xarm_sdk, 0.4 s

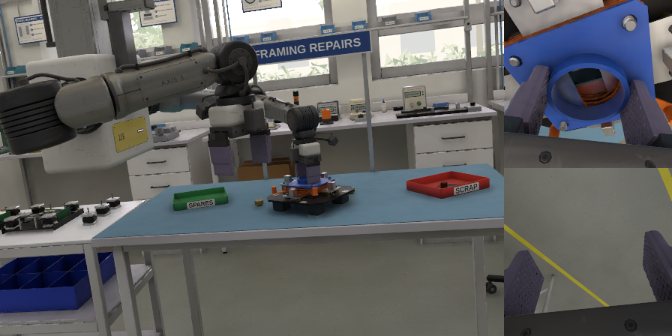R 470 -400 257, 0 0 -100, 47 88 0, 94. L 516 228 90, 0 0 -100, 48 -88 0, 67. Base. Camera 679 -1313 412, -20 96 -18, 98 19 -12
right.set_servo_cartesian([470.0, -400.1, 257.2, 179.8, 0.0, 151.9])
right.set_gripper_position(850)
left.set_servo_cartesian([516.1, 228.5, 89.7, 179.9, 0.1, 28.7])
left.set_gripper_position(606)
base.move(0.0, 0.0, 0.0)

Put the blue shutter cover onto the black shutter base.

right.set_servo_cartesian([470.0, -400.3, 257.0, 179.8, 0.0, 151.9])
left.set_servo_cartesian([516.1, 228.5, 89.9, 180.1, 0.1, 28.8])
left.set_gripper_position(742)
base.move(0.1, 0.0, 0.0)
